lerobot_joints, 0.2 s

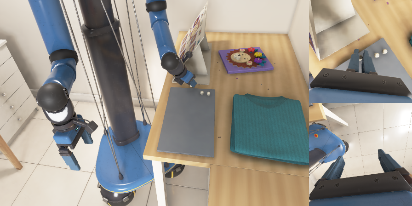R joints 16 -1 110 4 -104 115, 430 -301 176, 9 4 -100, 76 -64 5, 94. L joints -21 -28 101 -31 -92 -58, 212 290 49, -7 58 -81, 99 13 0, 14. Torso joints 790. Base. Camera 977 -297 794, -67 33 -67, 50 86 -8
{"right_j1.pos": 15.9, "right_j2.pos": -1.1, "right_j3.pos": 110.0, "right_j4.pos": 3.6, "right_j5.pos": -104.3, "right_j6.pos": 115.1, "right_grip.pos": 100, "left_j1.pos": -20.6, "left_j2.pos": -27.7, "left_j3.pos": 101.2, "left_j4.pos": -31.2, "left_j5.pos": -91.9, "left_j6.pos": -57.8, "left_grip.pos": 14, "t1.pos": 790.1, "forward.pos": 0.0, "left.pos": 0.0, "turn_left.pos": 0.0}

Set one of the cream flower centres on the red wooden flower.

{"right_j1.pos": 15.9, "right_j2.pos": -1.0, "right_j3.pos": 109.8, "right_j4.pos": 3.6, "right_j5.pos": -104.3, "right_j6.pos": 115.1, "right_grip.pos": 100, "left_j1.pos": -14.8, "left_j2.pos": -25.4, "left_j3.pos": 104.4, "left_j4.pos": -32.5, "left_j5.pos": -97.3, "left_j6.pos": -60.8, "left_grip.pos": 0, "t1.pos": 790.0, "forward.pos": 0.0, "left.pos": 0.2, "turn_left.pos": 0.0}
